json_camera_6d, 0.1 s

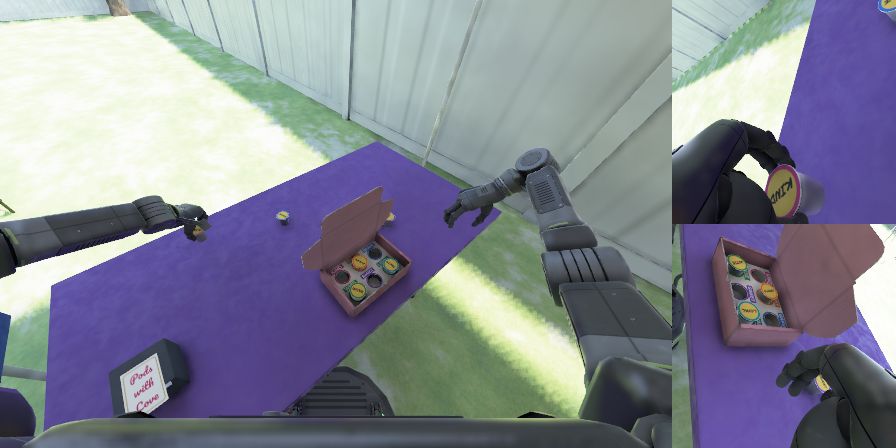R 391 -4 691, 0 65 76, -100 -3 2, 60, tips 15 9 124, 24 84 126, 6 84 125, -10 40 66, -21 39 60. L -451 23 729, -26 62 74, -6 76 -65, 38, tips 15 -20 124, 24 -73 125, 6 -74 125, -10 -41 58, -21 -41 52. Base. Head 0 49. Camera 1453, 0 -66 -75
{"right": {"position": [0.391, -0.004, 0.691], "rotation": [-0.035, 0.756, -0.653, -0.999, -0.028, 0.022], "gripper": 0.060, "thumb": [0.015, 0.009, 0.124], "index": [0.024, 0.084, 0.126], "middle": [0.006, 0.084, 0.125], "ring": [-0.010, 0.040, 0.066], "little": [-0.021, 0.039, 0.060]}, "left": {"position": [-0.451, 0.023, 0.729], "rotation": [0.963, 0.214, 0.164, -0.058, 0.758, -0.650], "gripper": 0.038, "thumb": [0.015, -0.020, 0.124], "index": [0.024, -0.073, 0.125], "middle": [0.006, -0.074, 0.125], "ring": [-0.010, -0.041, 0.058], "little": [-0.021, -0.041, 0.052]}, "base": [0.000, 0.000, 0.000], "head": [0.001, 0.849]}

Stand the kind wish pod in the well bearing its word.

{"right": {"position": [0.391, -0.004, 0.691], "rotation": [-0.035, 0.756, -0.653, -0.999, -0.028, 0.022], "gripper": 0.061, "thumb": [0.015, 0.009, 0.125], "index": [0.024, 0.084, 0.125], "middle": [0.006, 0.084, 0.125], "ring": [-0.010, 0.040, 0.066], "little": [-0.021, 0.039, 0.060]}, "left": {"position": [-0.401, 0.031, 0.697], "rotation": [0.965, 0.216, 0.150, -0.067, 0.752, -0.656], "gripper": 0.023, "thumb": [0.015, -0.028, 0.123], "index": [0.024, -0.069, 0.124], "middle": [0.006, -0.069, 0.124], "ring": [-0.010, -0.041, 0.057], "little": [-0.021, -0.041, 0.052]}, "base": [0.000, 0.000, 0.000], "head": [0.001, 0.848]}
